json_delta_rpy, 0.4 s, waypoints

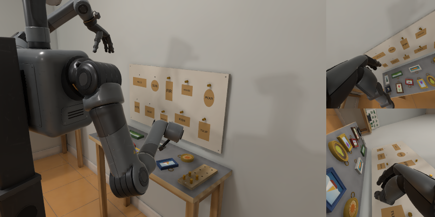R 577 -229 153, 70 -8 -71, 48 80 38, 17, tips 17 30 123, 25 63 124, 6 63 124, -13 41 66. L 503 169 585, 0 0 -100, -100 0 0, 96, tips 17 13 122, 29 -106 123, 6 -107 125, -18 -107 121. Base. Camera -380 -667 596, 85 46 -26, 48 -88 2

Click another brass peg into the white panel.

{"right": {"position": {"x": -66.6, "y": -110.4, "z": -39.8}, "rotation": {"roll": 10.1, "pitch": 21.4, "yaw": -8.2}, "grip": 0.18, "thumb": {"thumb_x": 0.0, "thumb_y": -0.3, "thumb_z": 0.0}, "index": {"index_x": -0.1, "index_y": 0.2, "index_z": 0.1}, "middle": {"middle_x": 0.0, "middle_y": 0.1, "middle_z": -0.2}, "ring": {"ring_x": 0.0, "ring_y": 0.2, "ring_z": -0.1}}, "left": {"position": {"x": 0.2, "y": -0.2, "z": -0.2}}}
